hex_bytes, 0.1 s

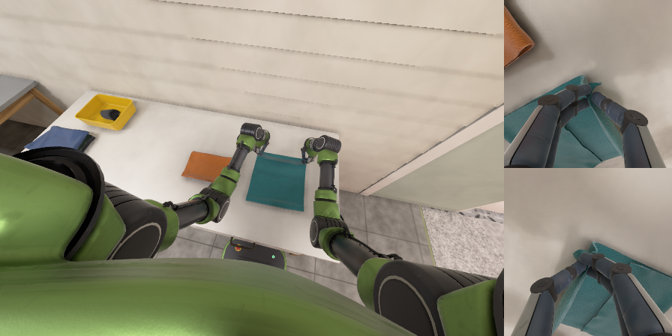R 290 787 482, 0 100 1, 32 1 -95, 0, tips 0 -11 146, 12 -3 145, -12 2 147. L 49 788 535, 0 100 1, 73 0 68, 0, tips 0 14 146, 12 -4 146, -12 -4 146. Base. Camera 1658, 0 88 48, 100 0 0

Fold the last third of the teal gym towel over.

7D38447A283480C7FEFFF8008008008008008008008008007CA7B77A17CA7FD809FFF800800800800800800800800800800800800
